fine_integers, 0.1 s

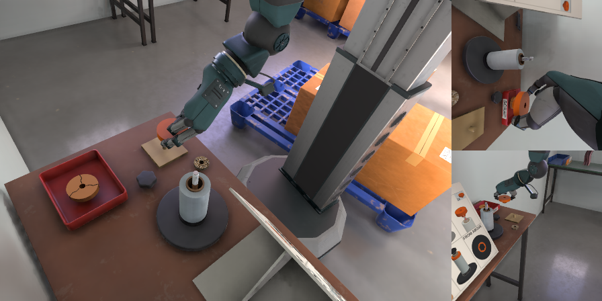R 589 -5 946, 42 -47 -78, 76 65 2, 34, tips 15 13 124, 15 78 125, 6 45 63. Camera 749 328 1329, -43 -49 -76, -83 55 12
58932,-521,94550,10437,22613,-3485,3390,1511,1251,12420,1548,7821,12543,631,4462,6308

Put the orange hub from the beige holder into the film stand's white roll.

59479,3660,97340,9518,22949,-3156,1863,1630,3361,12109,1723,5795,12197,632,4466,6292
